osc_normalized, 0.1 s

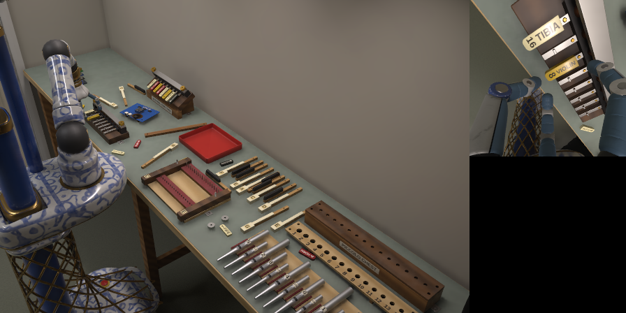R 268 504 79, 10 -4 -99, 51 -85 9, 56, tips 0 -19 146, 60 35 147, -17 9 147. Base. Camera -303 -1464 1153, 48 67 -57, 81 -59 -2

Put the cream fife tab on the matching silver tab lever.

[0.009, -0.088, 0.056, 0.000, 0.000, 0.000, 0.22, 0.000, 0.000, 0.000, 0.000, 0.000, 0.000, 0.000, 0.000, 0.000, 0.000, 0.000, 0.000]
